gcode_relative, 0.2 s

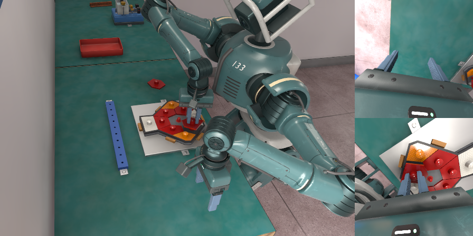R 250 56 66, -1 -1 -100, 97 -25 -1, 18. L 330 387 110, 0 0 -100, 2 -100 0, 80. Base. Camera 588 813 762, -26 -72 -64, -96 28 8

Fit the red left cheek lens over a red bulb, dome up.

T1 G91 G1 X-0.7 Y0.3 Z-1.1 A0.0 B0.0 C0.0 S0.3
